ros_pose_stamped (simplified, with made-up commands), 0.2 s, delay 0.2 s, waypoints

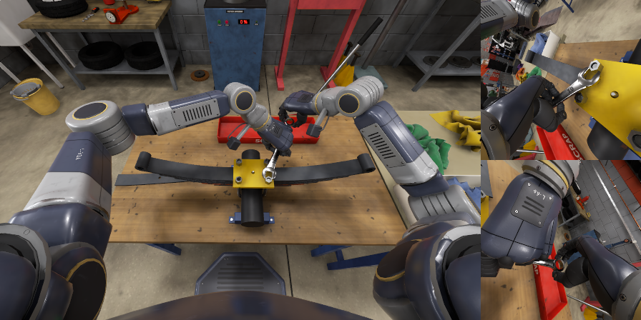R 548 -166 216, 28 -6 -96, 64 75 14, 20, tips 15 28 124, 24 64 125, 7 62 125, -10 43 56, -22 41 51. L 459 -119 163, 24 -13 -96, 45 89 -1, 0, tips 18 -42 106, 19 -53 107, 6 -45 63, -10 -43 56, -22 -42 51. Base. Head 0 56. Camera 105 -2 644, 56 0 -83, 0 -100 0
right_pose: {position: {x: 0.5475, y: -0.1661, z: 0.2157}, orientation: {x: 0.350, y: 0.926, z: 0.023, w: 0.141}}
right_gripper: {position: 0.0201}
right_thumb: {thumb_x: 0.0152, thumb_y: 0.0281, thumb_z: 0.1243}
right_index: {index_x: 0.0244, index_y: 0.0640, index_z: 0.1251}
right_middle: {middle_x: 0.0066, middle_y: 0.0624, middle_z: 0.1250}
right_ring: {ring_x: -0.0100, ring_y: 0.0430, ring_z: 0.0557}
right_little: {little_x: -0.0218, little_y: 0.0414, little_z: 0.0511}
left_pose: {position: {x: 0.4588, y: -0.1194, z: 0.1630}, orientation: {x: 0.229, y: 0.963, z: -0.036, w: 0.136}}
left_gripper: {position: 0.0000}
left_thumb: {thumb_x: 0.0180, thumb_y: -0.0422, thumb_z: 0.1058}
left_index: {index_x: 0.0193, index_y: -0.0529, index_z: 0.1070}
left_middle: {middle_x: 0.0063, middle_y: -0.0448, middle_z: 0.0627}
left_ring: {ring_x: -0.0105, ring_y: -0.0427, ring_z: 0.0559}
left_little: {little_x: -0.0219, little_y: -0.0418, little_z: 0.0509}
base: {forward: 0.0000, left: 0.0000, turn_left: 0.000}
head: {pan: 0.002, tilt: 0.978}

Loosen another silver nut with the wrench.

right_pose: {position: {x: 0.5542, y: -0.1377, z: 0.2161}, orientation: {x: 0.280, y: 0.949, z: 0.033, w: 0.138}}
right_gripper: {position: 0.0056}
right_thumb: {thumb_x: 0.0161, thumb_y: 0.0389, thumb_z: 0.1214}
right_index: {index_x: 0.0225, index_y: 0.0570, index_z: 0.1231}
right_middle: {middle_x: 0.0055, middle_y: 0.0574, middle_z: 0.1220}
right_ring: {ring_x: -0.0102, ring_y: 0.0432, ring_z: 0.0553}
right_little: {little_x: -0.0214, little_y: 0.0414, little_z: 0.0512}
left_pose: {position: {x: 0.4598, y: -0.1039, z: 0.1632}, orientation: {x: 0.161, y: 0.977, z: -0.026, w: 0.136}}
left_gripper: {position: 0.0001}
left_thumb: {thumb_x: 0.0187, thumb_y: -0.0470, thumb_z: 0.1029}
left_index: {index_x: 0.0200, index_y: -0.0485, index_z: 0.1048}
left_middle: {middle_x: 0.0063, middle_y: -0.0446, middle_z: 0.0634}
left_ring: {ring_x: -0.0107, ring_y: -0.0430, ring_z: 0.0558}
left_little: {little_x: -0.0214, little_y: -0.0415, little_z: 0.0513}
base: {forward: 0.0000, left: -0.0001, turn_left: 0.000}
head: {pan: -0.004, tilt: 0.974}
